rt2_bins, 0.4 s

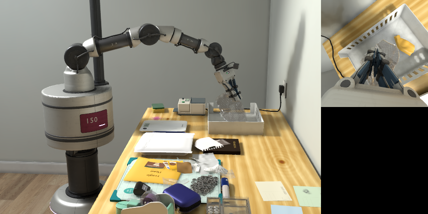R 476 624 132, 39 24 -89, 0 -96 -26, 4. Camera 1834 -907 633, -76 59 -26, 62 79 -2

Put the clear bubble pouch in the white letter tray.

0 113 142 81 128 128 128 243
